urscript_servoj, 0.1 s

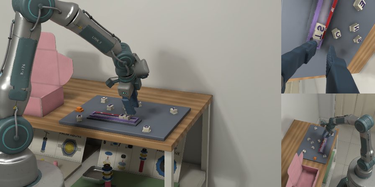R joints 46 12 119 28 32 30, 433 -324 80, 41 -7 -91, 90 -12 41, 28. Torso joints 68. Base. Camera -1210 -671 739, 92 18 -34, 18 -98 -2
servoj([0.7953, 0.2062, 2.0808, 0.4839, 0.5567, 0.5318])
rq_move(176)
set_torso([0.068])
set_base([0.000, 0.000, 0.0000])

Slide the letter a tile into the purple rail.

servoj([0.8341, 0.3501, 1.8594, 0.4778, 0.7365, 0.3088])
set_base([0.000, 0.000, 0.0002])
